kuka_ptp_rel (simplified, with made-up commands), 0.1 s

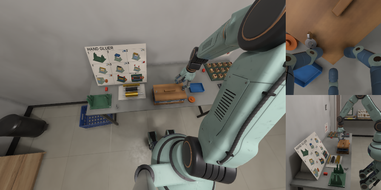R joints 15 21 116 4 34 -30, 398 -116 109, -1 0 -100, 98 21 -1, 42, tips 0 -29 147, 25 14 147, -25 15 146. Torso joints 256. Base. Camera 36 205 703, 44 -4 -90, -9 -100 0

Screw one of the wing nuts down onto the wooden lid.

PTP_REL {A1 0.72, A2 -0.81, A3 1.61, A4 0.28, A5 -0.76, A6 -0.99}
GRIP(41.8)
